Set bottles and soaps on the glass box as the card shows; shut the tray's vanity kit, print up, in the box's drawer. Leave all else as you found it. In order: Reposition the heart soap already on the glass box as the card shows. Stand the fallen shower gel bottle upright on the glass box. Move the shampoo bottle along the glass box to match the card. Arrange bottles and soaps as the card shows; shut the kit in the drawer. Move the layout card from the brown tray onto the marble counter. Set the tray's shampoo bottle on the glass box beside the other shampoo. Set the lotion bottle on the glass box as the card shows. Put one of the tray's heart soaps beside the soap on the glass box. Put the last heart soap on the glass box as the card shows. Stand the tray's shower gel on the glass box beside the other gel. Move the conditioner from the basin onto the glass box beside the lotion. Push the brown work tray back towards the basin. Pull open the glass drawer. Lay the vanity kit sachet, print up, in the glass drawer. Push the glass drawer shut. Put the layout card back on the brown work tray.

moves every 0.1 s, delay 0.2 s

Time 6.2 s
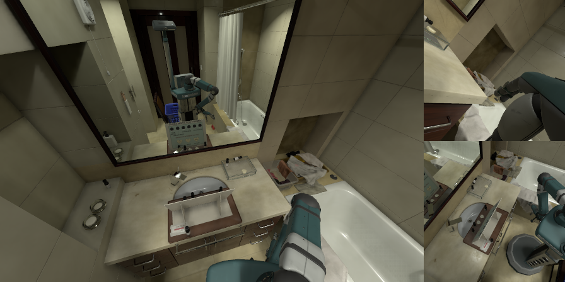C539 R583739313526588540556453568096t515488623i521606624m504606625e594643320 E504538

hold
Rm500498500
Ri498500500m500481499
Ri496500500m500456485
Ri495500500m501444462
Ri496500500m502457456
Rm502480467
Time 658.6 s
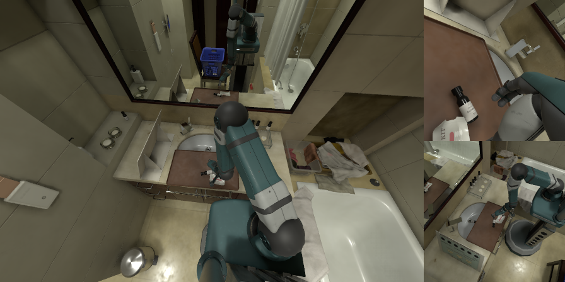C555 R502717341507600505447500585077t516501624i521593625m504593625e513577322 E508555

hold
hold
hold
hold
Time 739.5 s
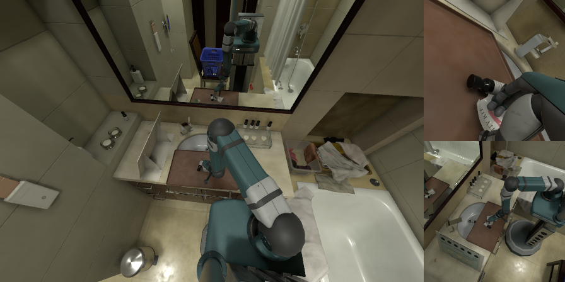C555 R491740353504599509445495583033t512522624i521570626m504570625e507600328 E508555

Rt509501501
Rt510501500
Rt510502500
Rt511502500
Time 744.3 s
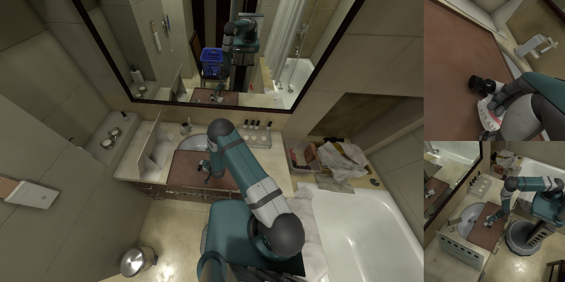C555 R491740353504599509445495583032t511523624i521570626m504570625e507600328 E508555

R499505499497504502500t510500501
R499506499496505502500t511501501
R499506499495505502500t511501500
R499506499495505502500t511501500
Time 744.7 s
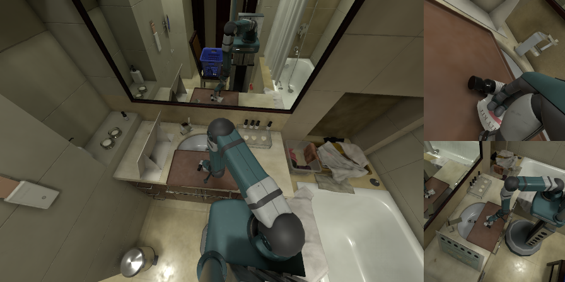C555 R491740353503600505448497586032t512523624i521570625m504570625e507600329 E508555

R499506499496505502500t510501500
hold
Rt503501500
Rt501500500
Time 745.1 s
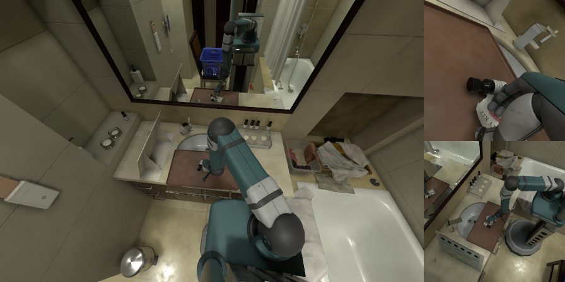C555 R491740353500600500453500588031t521523625i521569625m504570625e507599328 E508555

Rt499500500i501502500
Rt498500500m500502501
Rt497500500
Rt496500500i501502501
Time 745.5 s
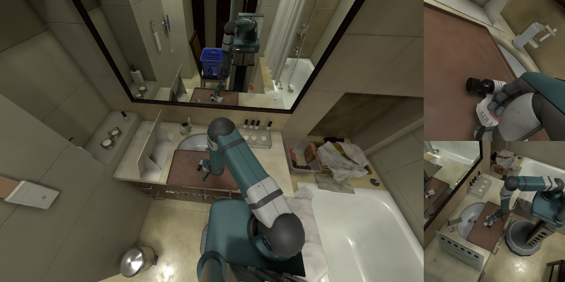C555 R491740353500600501454500589031t521523625i521570625m504570625e508599328 E508555

Rt495500500
Rt494500500
Rt494500500
Rt494500500m499502501
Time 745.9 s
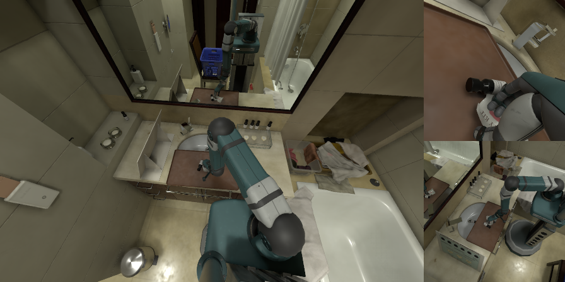C555 R491740353500600500454500589031t519524624i521570625m504570625e508599329 E508555

R500506499498500499500t494499500m499503501
R500507499497500498500
R500507499496500498500i500503501
R500506499496500498500t496499499
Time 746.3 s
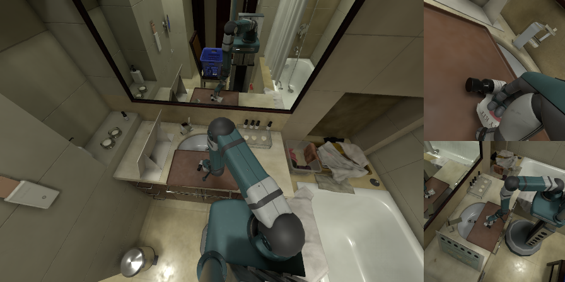C555 R491740354500600500454501589030t516524624i521570625m503570625e508599329 E508555

Rt500499500m500503502
R501507498t502500500m501503502
R501507498m501504502
Rt502501500
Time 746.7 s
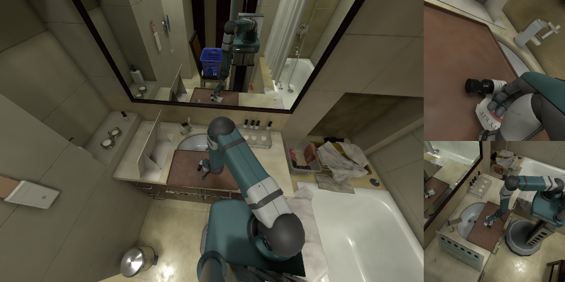C555 R490740354501600497454503589031t513523624i521569625m504569625e508598329 E508555

hold
Rt501500500i501504502
Rt501505500i500498501m500497501
Ri500496500m500496500
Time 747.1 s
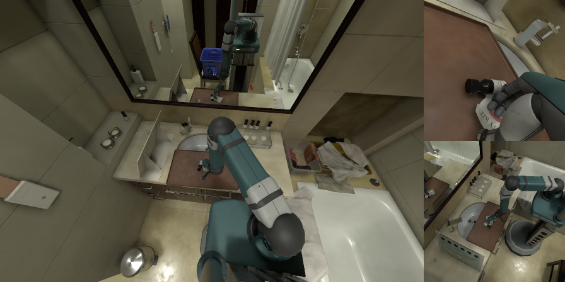C555 R490740354501600497454503589031t514523624i521570625m504569625e508598329 E508555

R500506498i500494500m500495500
R501506497t500505500i500499500m500494500
hold
Rt500505500i500501500m500494500
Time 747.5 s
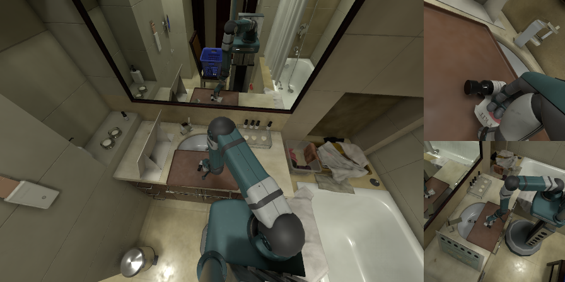C555 R490740354501600497454503589025t515526624i521567626m504566625e508598328 E508555

Rt500505500m500499499
Rt500506500
Rt500507499
Rt500507499
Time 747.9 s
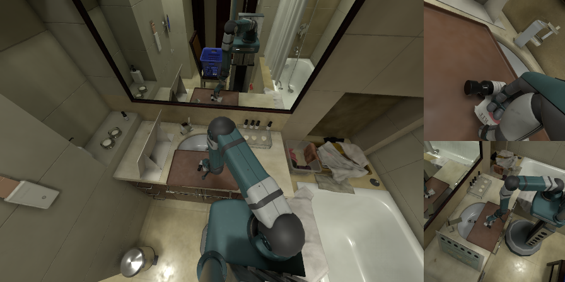C555 R490740354502600497454503589022t515530625i521568625m504566625e508598328 E508555

Rt500507499m501499500
hold
R502507496t500504500
hold
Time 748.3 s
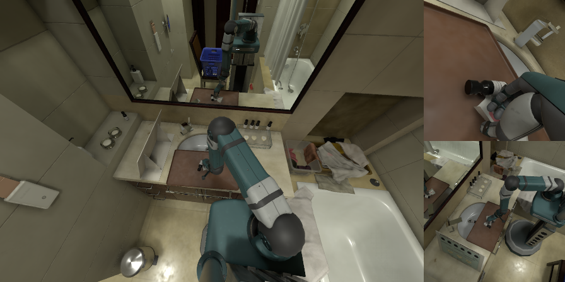C555 R490740354501600497454503589015t515536624i521568625m504566625e508598328 E508555

Rt500503500
Rt500504500
Rt500504500
Rt500504500
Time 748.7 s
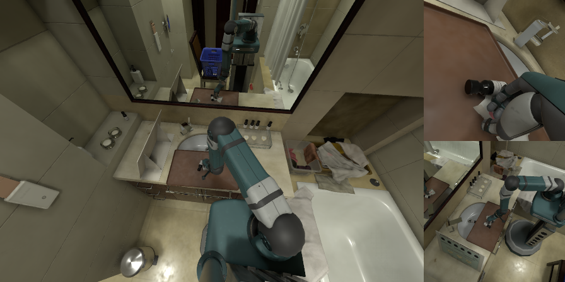C555 R490740354501600498454503589012t515539624i521568625m504566625e508598328 E508555

Rt500505500
R502506497
Rt500504499
Rt500506497i500496499m500497499
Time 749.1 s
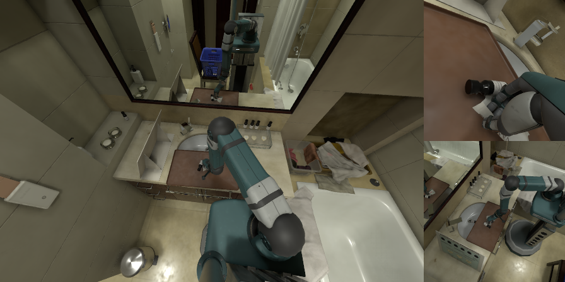C555 R490740354501600498454503589009t515543625i521568625m504566625e508598328 E508555

Rt502520490i499487496m500493497
R501507496t504530483i499478493m500488496
Rt504529482i499477492m500488496
hold
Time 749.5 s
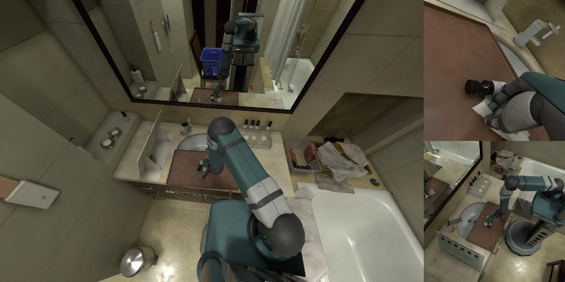C555 R490740354501600497454503589000t516552621i521566624m504563624e508598328 E508555

hold
hold
hold
hold
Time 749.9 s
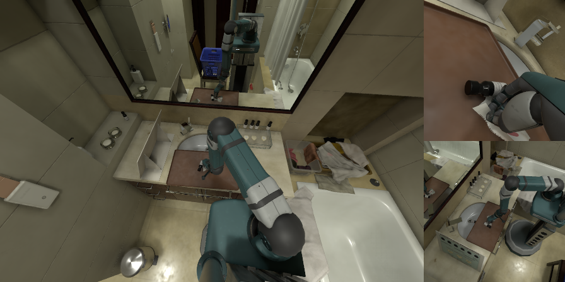C555 R490740354501600497454503589000t516553621i520566624m503561624e508599328 E508555

hold
hold
hold
hold
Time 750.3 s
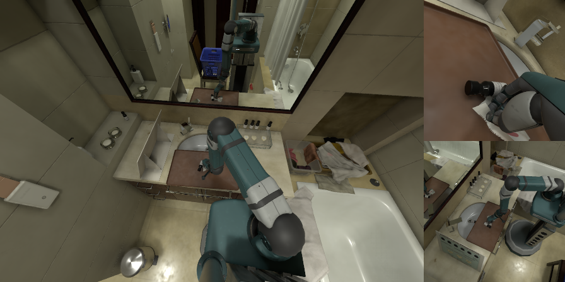C555 R490740354501600497454503589000t516553621i520566624m503561624e508599328 E508555

R501501498499500499500
R502501497
R503500496498500499500
R503497494
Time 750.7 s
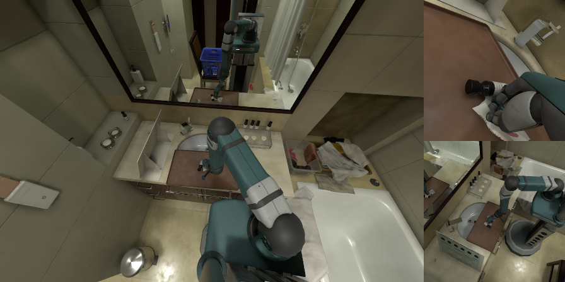C555 R490740353502600497454503589000t516553621i520565624m503560624e508598328 E508555

R503496493
R504496493500500500500
R504498494
R504499494i499478492
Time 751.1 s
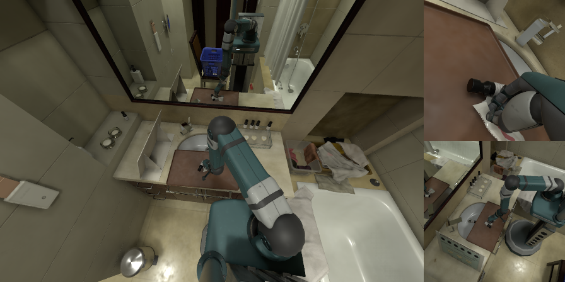C555 R492739351502600496454505589000t515553621i521565625m503560624e508596328 E508555

R503500494
R503500494
R502500496
hold
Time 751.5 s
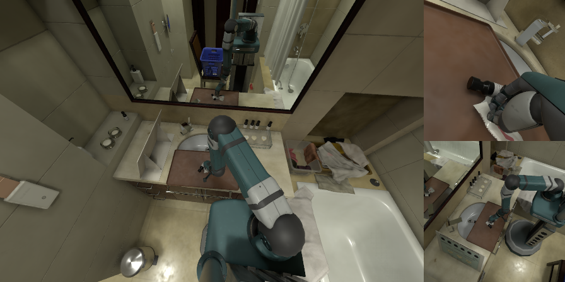C555 R493738348502600496454505589000t514555620i521565625m503561624e508596328 E508555

Ri499477491
Rt506525485m501493497
hold
hold
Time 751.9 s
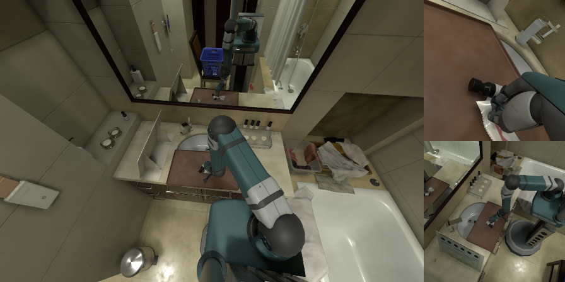C555 R493738348502600496454505589000t514555620i521565625m503559623e508596328 E508555

hold
hold
hold
hold
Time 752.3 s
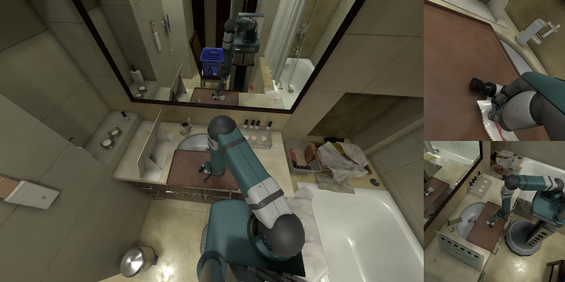C555 R493738348502600496454505589000t514556620i521566625m504559624e508596328 E508555

hold
hold
hold
hold
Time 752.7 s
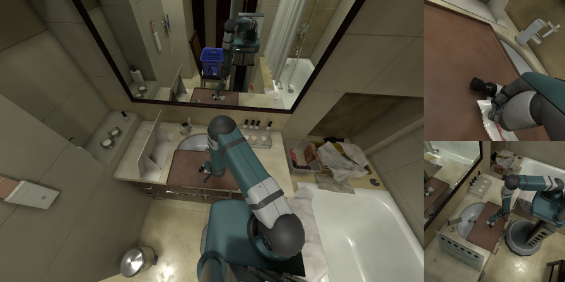C555 R493738348502600496454505589000t514556620i521566625m504559624e508596328 E508555

hold
hold
hold
hold
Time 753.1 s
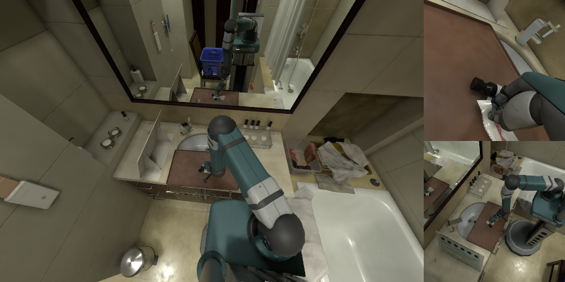C555 R493738348502600496454505589000t514556620i521566625m504559624e508596328 E508555

hold
hold
hold
hold
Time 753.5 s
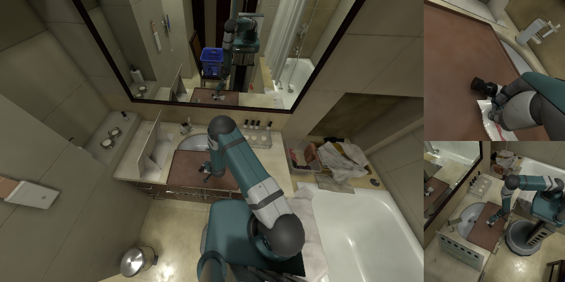C555 R493738348502600496454505589000t514556620i521566625m504559624e508596328 E508555

hold
hold
hold
hold
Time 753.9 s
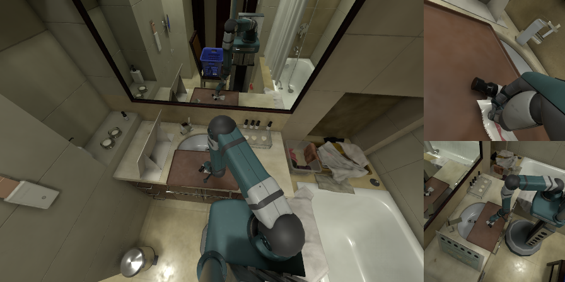C555 R493738348502600496454505589000t514556620i521566625m504559624e508596328 E508555

hold
hold
hold
hold
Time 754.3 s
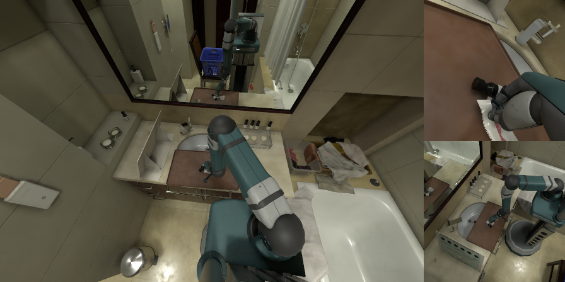C555 R493738348502600496454505589000t514556620i520566625m504559624e508596328 E508555

Rt505524485
hold
hold
hold
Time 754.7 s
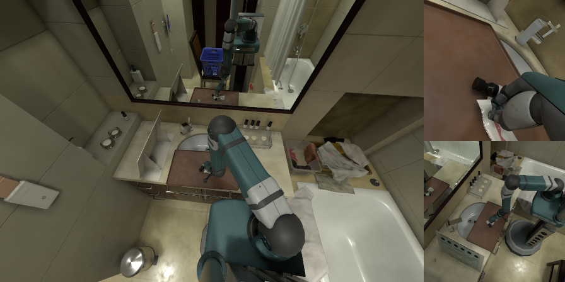C555 R493738348502600496454505589000t514557620i520567625m504559624e508596328 E508555

hold
hold
Ri500475490
hold
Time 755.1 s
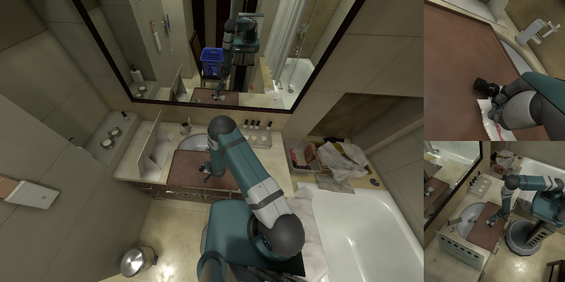C555 R493738348502600496454505589000t515557620i520567626m504559624e508596328 E508555

Ri499475490
hold
hold
R500498500496500498500
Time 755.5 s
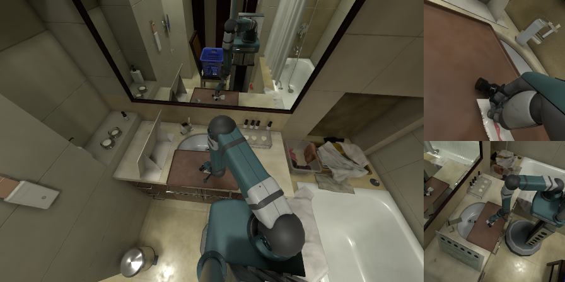C555 R493738348502600496454505589000t516557620i524566625m504559623e508596328 E508555

R500497500492500496500
R500496500490500495500
R500496500489500494500
R500496501490500494500
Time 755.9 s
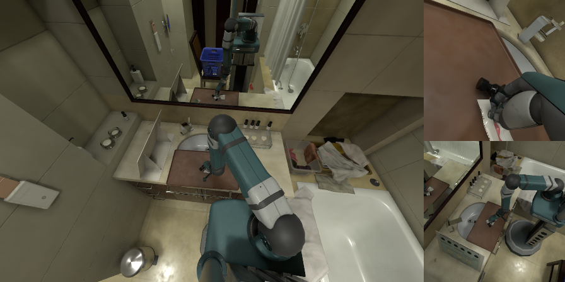C555 R494738347507599486455515588000t515558620i523566625m504559623e508593327 E508555

R500496501490500495500
R500496501490500495500
R500496500490500495500m501492497
R500497500490500495500
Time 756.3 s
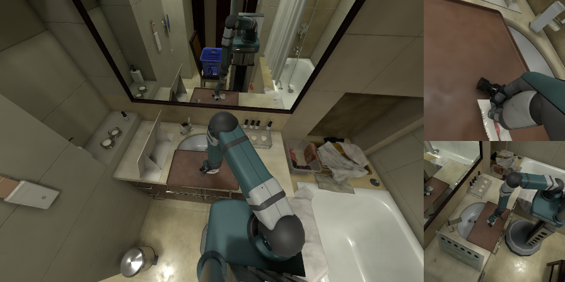C555 R494736347514595474456530585000t515558620i523566625m504559623e509590326 E508555

R500498501490500495500
R500499501489500495500
R500499500490500495500
R500500500494500497500
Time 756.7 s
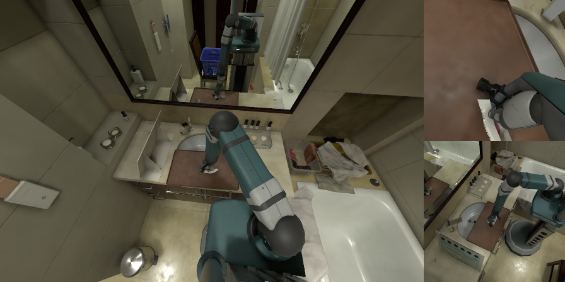C555 R494735347521589460459545579000t515558619i523566626m504559623e509590326 E508555

Rt505522486
hold
hold
hold
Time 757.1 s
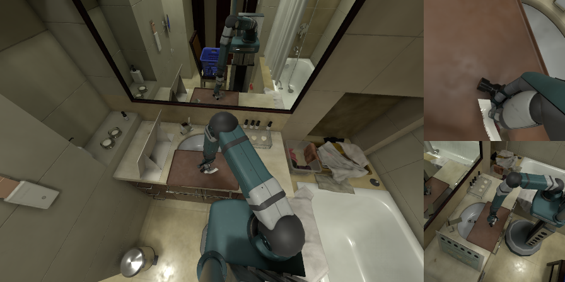C555 R494734347524585453461553576000t515559619i523566626m504558623e509591326 E508555

hold
hold
hold
hold
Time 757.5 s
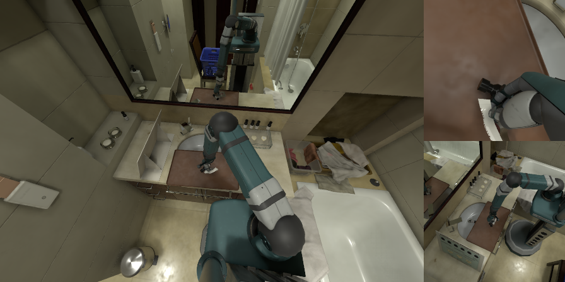C555 R494734347524585454461552576000t515559619i523566626m504558623e509591326 E508555

hold
hold
hold
hold
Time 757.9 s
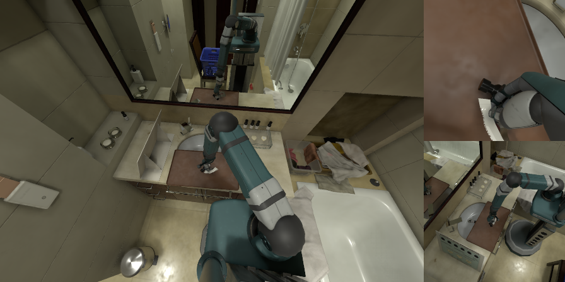C555 R494734347524585454461552576000t515560619i523567626m504558623e509591326 E508555

hold
hold
hold
hold
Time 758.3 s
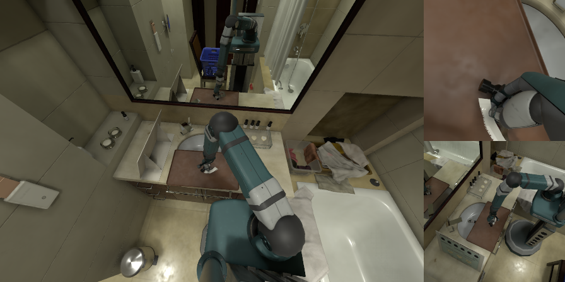C555 R494734347524585454461552576000t515560619i523567626m504558623e509591326 E508555

hold
hold
hold
hold
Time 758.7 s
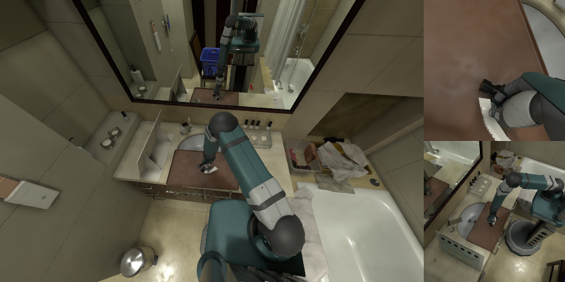C555 R494734347524585454461552576000t515560618i523567626m504558623e509591326 E508555

hold
hold
hold
hold
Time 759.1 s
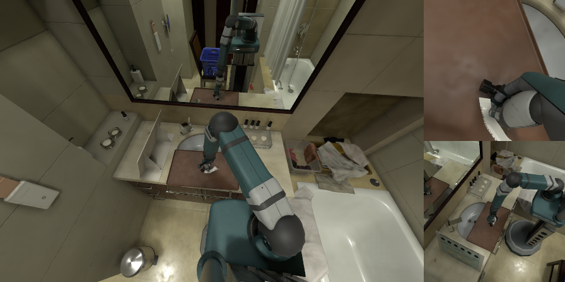C555 R494734347524585454461552576000t515560618i523567626m504558623e509591326 E508555

hold
hold
hold
hold
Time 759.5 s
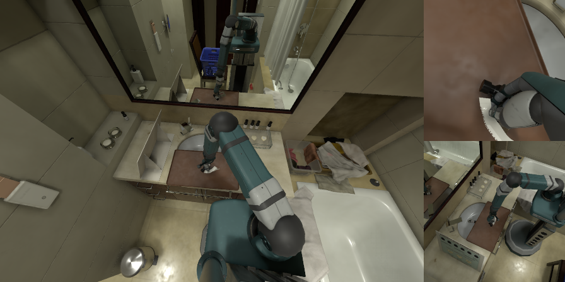C555 R494734347524585454461552576000t515561618i523567626m504558623e509591326 E508555

hold
hold
hold
hold
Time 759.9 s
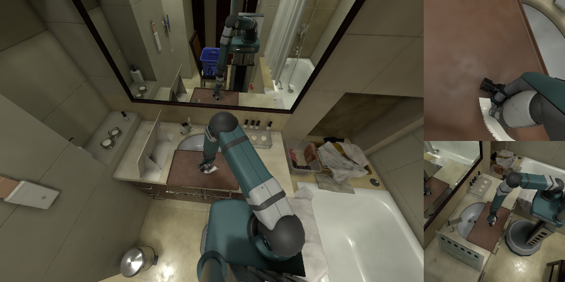C555 R494734347524585454461552576000t516561618i523567626m504558623e509591326 E508555

Rt504519488
hold
hold
Ri497474490
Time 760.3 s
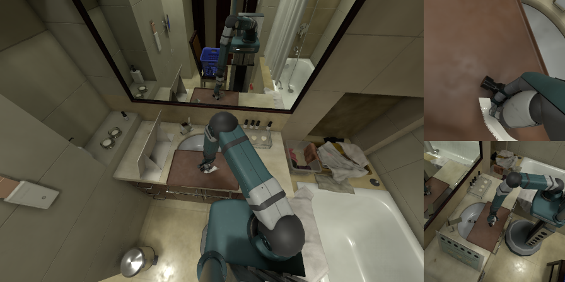C555 R494734347524585454461552576000t516562618i523568626m504558624e509591326 E508555

hold
hold
Rt504516489
Rm500493496
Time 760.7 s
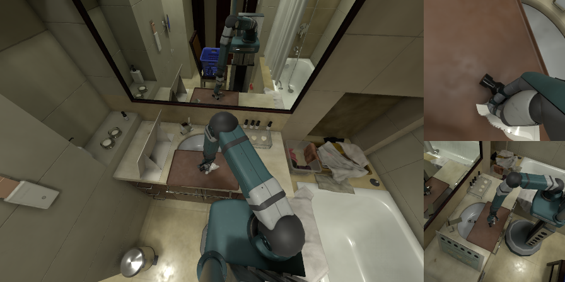C555 R494734347524585454461552576000t515565616i523557623m504557623e509591326 E508555

Rt504515490
hold
Rm501495497
hold
